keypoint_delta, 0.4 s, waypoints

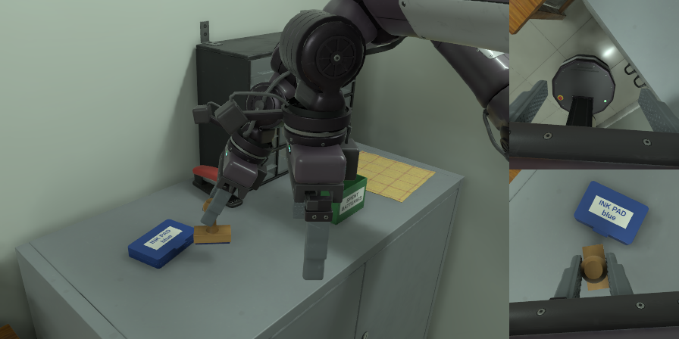R -67 390 658, -47 88 -1, -2 0 100, 27. L 64 291 442, 0 100 0, -2 0 100, 110. Camera 482, 1 43 90, 100 -2 0

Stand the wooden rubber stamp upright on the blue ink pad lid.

R422499525501501515501501488 L499501500
